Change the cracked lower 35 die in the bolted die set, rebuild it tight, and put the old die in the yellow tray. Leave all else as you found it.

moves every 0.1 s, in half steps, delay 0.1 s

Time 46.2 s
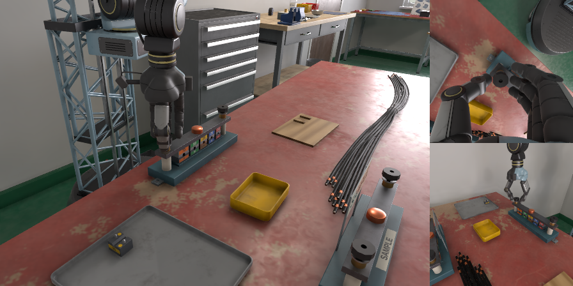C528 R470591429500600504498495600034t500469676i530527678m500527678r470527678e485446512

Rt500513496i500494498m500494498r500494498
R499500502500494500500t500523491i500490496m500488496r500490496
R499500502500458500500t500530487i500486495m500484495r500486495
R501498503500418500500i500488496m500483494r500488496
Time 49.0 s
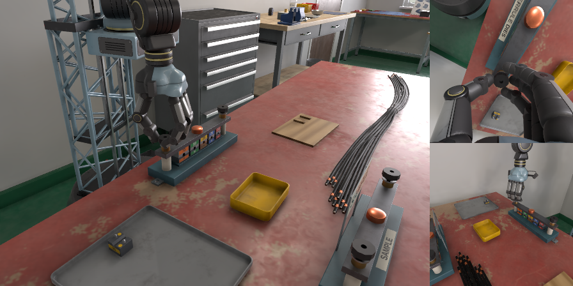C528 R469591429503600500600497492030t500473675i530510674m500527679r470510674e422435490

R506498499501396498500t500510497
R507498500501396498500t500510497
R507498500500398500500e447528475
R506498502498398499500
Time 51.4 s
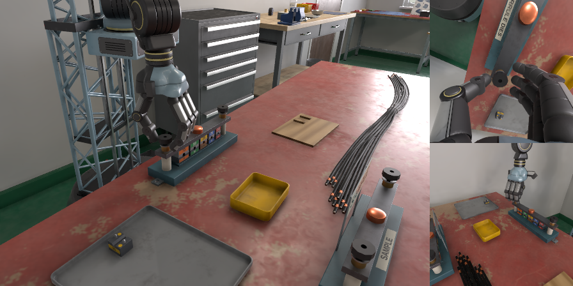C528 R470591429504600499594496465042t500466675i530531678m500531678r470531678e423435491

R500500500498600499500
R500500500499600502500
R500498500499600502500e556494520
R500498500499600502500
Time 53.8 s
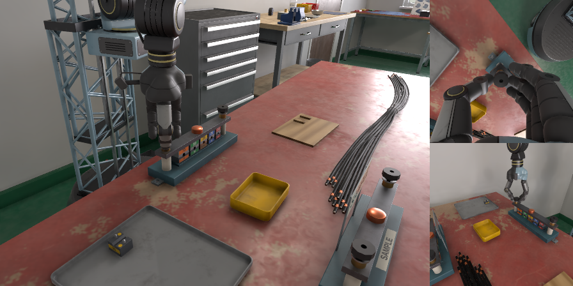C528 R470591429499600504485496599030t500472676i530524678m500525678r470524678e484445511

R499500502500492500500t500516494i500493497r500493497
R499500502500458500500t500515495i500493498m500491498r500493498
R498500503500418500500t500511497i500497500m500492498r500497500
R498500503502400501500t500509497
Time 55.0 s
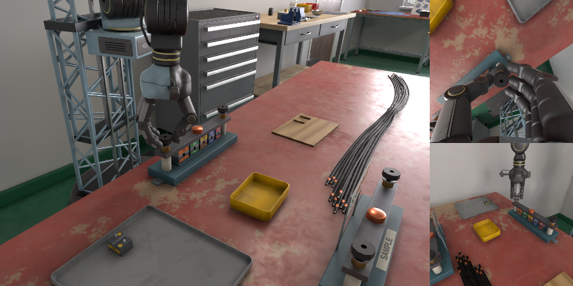C528 R470591429496600498406495466028t500473676i530520678m500525678r470520678e464435506

R500500500500398500500
R498500499500398500500t500505499
R501500498501398498500
R501500498501400498500t500503499
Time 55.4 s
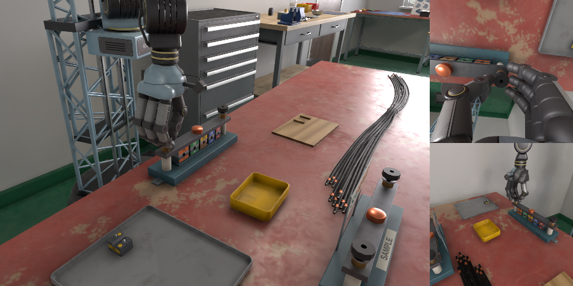C528 R470591429498600496458495410028t500474676i530519678m500525678r470519677e453433502

R501500498500400500500i500501500m500497500r500501500
R501500498500398500500t500502499
R501500498501398498500
R499500497501398498500
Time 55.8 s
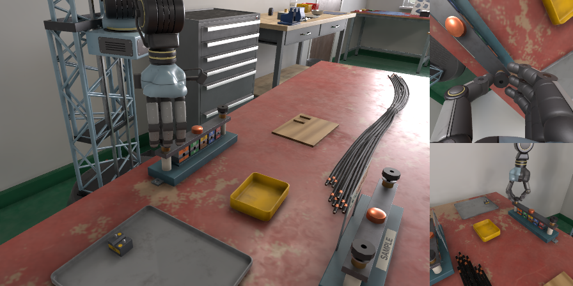C528 R470591429501600496533495406028t500473676i530520678m500524678r470520678e441432498

R501500498500398500500t500504499m500497499e434510473
R501500498500398500500t500507499i500499500m500496499r500499500
R501500498501400498500
R502500497503400499500t500507498
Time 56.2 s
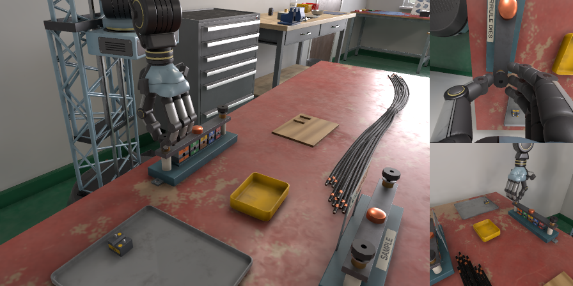C528 R469590429503600498589496455028t500473676i530520678m500524678r470520678e427433493

R502500497500400500500t500506498m500497499
R504500498500402500500t500505499
R504500498500402500500t500503499i500501500m500498499r500501500
R504500498501402498500
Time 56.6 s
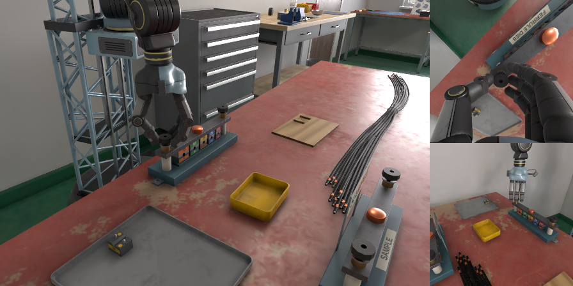C528 R469590429503600501596496528028t500473676i530519678m500524678r470519677e416437488

R503500499501402498500t500502499i500502500m500499499r500502500
R503500499500404500500t500503499m500499500e453530474
R503500499500404500500t500505499i500500499m500498500r500499500
R503500499500402500500t500507498i500498499m500496499
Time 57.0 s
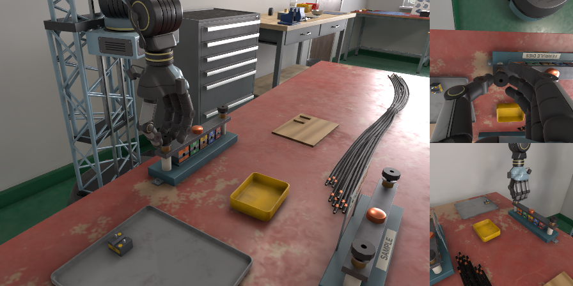C528 R469590429502600503552496586029t500472676i530521678m500525678r470521678e406442483

R503502499500402500500t500508498m500495499r500497500
R502502501502404501500t500504499i500499500m500497499r500499500
R502500501502404501500t500499500i500501500m500499500r500501500
R502500501500416500500t500498500i500502501m500501500r500503500e469530485
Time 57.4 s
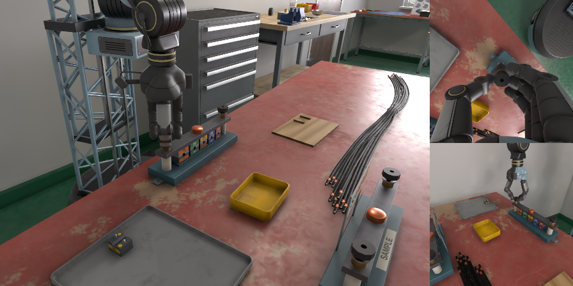C528 R469590429499600504480495598028t500474676i530519677m500525678r470519677e398448478

R502500501500484500500t500497500i500503501
R500502500500558500500r500503500
R502500501500592500500t500498500i500503500m500501500
R499500502500596500500t500495500i500505500m500504500r500505500
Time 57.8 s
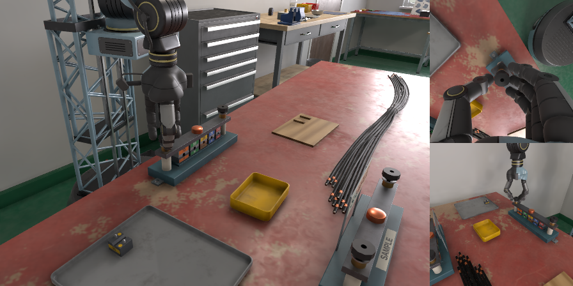C528 R470591429499600504484495599032t500472676i530521678m500527679r470522678e396450478

R498498499498596499500t500494500i500509500m500506499r500509500e531472518
R500498500498596499500t500496500m500504499
R499500502500596500500m500502500
R500500500500598500500
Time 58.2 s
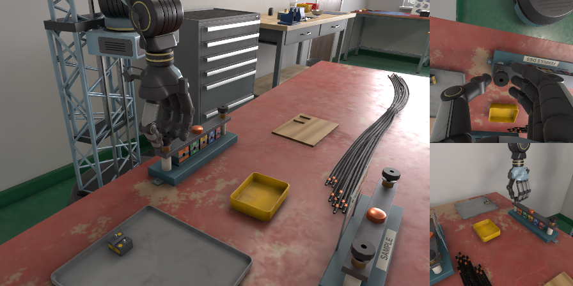C528 R470590429502600503555496584042t500467676i530530678m500531678r470530678e404444482

R500500500500600500500i500501500
R499498502500600500500
R499500502500600500500
R500500500500600500500e546480521
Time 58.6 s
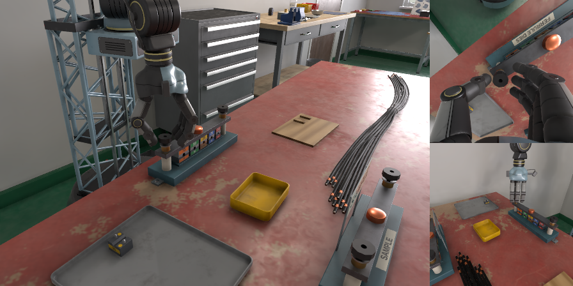C528 R470590429504600501597496523042t500467676i530531678m500532678r470531678e414438487

R500498500500598500500
R500498500500598500500
R501500503500600500500
R501500503499600502500
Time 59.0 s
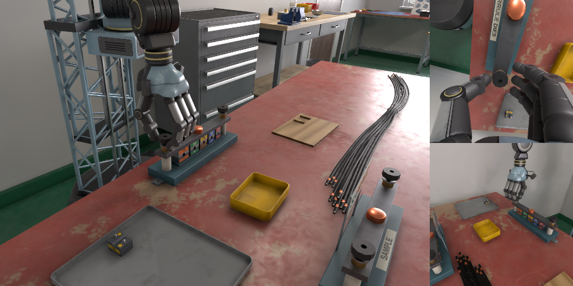C528 R470590428504600498586496449042t500467676i530531678m500532678r470531678e425434492

R500500500499600502500
R500500500500600500500
R500498500500600500500e551498521
R500498500499600502500
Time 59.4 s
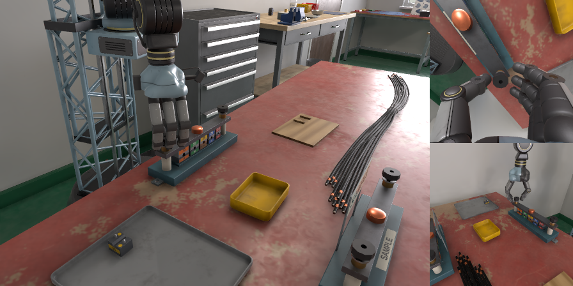C528 R469591429501600496527496404042t500467676i530531678m500532678r470531678e438432497

R500500500499600502500
R500500500497600501500
R499500502499600502500
R499500502499600502500
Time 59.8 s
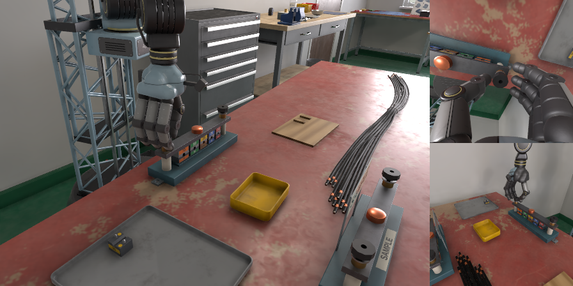C528 R469590428498600496452496412042t500467676i530531678m500532678r470531678e450432502

R500500500499598502500e549510513
R500500500500598500500
R500500500498600499500
R500500500499600502500
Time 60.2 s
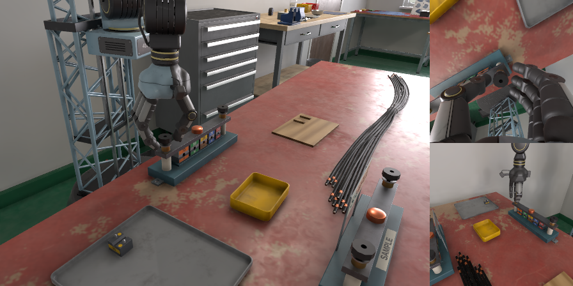C528 R469590428496600499405496469042t500467676i530531678m500532678r470531678e461434505

R499500502499602502500
R500500500499604502500t500501500m500498500
R500500500499602502500t500505500i500496501m500495500r500496501
R500502500499600502500m500494500e537520510
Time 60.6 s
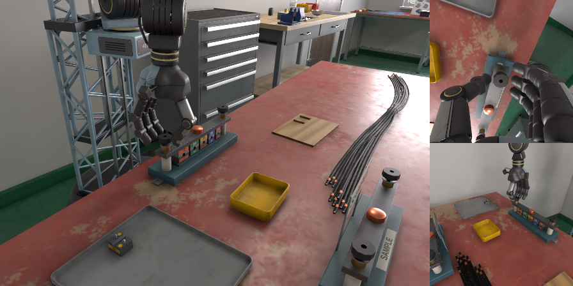C528 R469590429496600502411495545041t500467676i530531678m500531678r470531678e472438508

R500500500498600499500t500505500i500495500m500494500r500496500
R499500502498600499500t500505500i500494500m500495500r500494500
R499500502500584500500t500505499i500497499m500497499r500497499
R500500500500546500500t500514495i500493498m500493498r500493498
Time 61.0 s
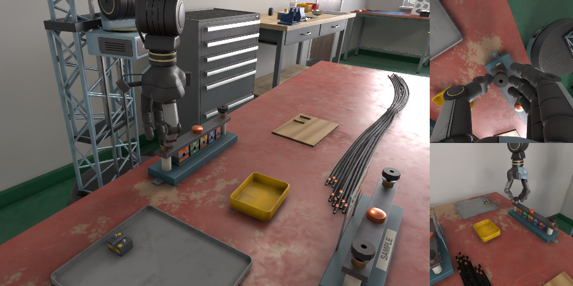C528 R470590429499600504466496594030t500472676i530525678m500525678r470526678e480443510

Rt500522491i500490496m500490496r500490496
Rt500518493i500492497m500491497r500492497
Ri500494499m500489497r500494499
R498498503502482501500t500512496i500499500m500489497r500499500
